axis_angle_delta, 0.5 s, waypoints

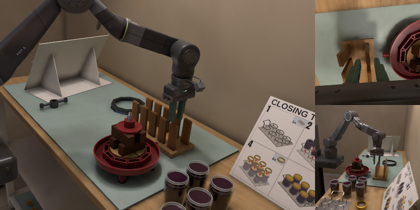R 638 -315 157, -1 0 -100, -100 0 1, 28. Base. Camera -44 -929 600, 63 66 -40, 75 -66 10

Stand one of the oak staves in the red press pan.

position: -0.1 0.0 -3.4; rotation: -0.74 -0.64 0.19 0.6
base: 0.0 0.0 0.0
